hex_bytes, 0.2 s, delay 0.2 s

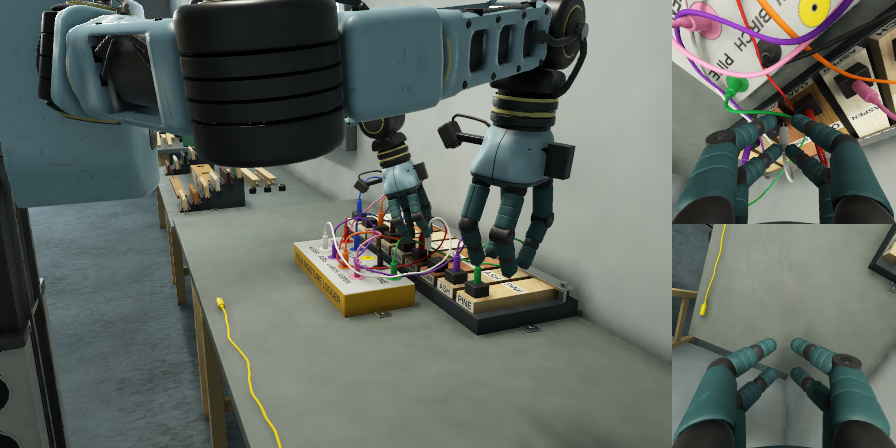R 169 191 558, -6 100 6, 71 0 71, 14, tips 19 -15 131, 19 15 131, -19 15 131, -19 -15 131. L 149 302 1020, 30 95 -11, 34 0 94, 14, tips 19 15 131, 19 -15 131, -19 -9 130, -19 9 130. Base. Camera 419, 0 27 96, 100 2 0

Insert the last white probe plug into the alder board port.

800800800800800800DFB80080080080080080080080080080080080077579B827800800800E10800800800800800800800800800800800800800800800
